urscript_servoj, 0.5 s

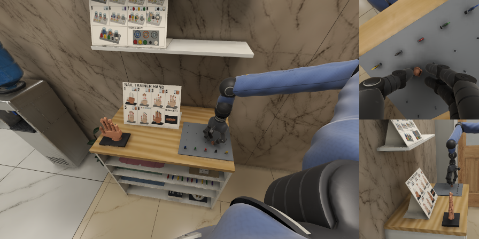R joints 103 75 -121 127 -71 -10 118, 526 -463 61, 4 2 -100, 93 37 4, 23, tips 0 -23 176, 15 22 178, -15 22 178. Torso joints 744. Head -26 43. Camera 129 -45 744, 65 -31 -69, -43 -90 0
servoj([1.8041, 1.3162, -2.1204, 2.2179, -1.2372, -0.1689, 2.0521])
rq_move(217)
set_thumb([0.000, -0.023, 0.176])
set_index([0.015, 0.022, 0.178])
set_middle([-0.015, 0.022, 0.178])
set_torso([0.744])
set_head([-0.4496, 0.7559])

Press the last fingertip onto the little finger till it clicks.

servoj([1.7588, 1.3016, -2.1478, 2.1994, -1.1825, -0.2171, 2.0573])
rq_move(218)
set_torso([0.746])
set_head([-0.4475, 0.7558])
